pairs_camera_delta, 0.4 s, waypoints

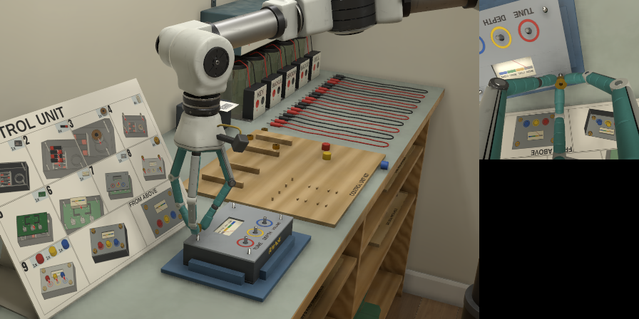R -72 111 1140, -5 93 37, -92 10 -37, 12, tips 0 -10 199, 12 8 199, -11 7 199. Base. Camera 616, 5 -93 -37

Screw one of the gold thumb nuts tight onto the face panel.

position x=+2 y=+11 z=+2 grip=-12 thumb thumb_x=+1 thumb_y=+7 thumb_z=-2 index index_x=-15 index_y=-8 index_z=-6 middle middle_x=+12 middle_y=-5 middle_z=-4 | base forward=+0 left=+0 turn_left=+0.0
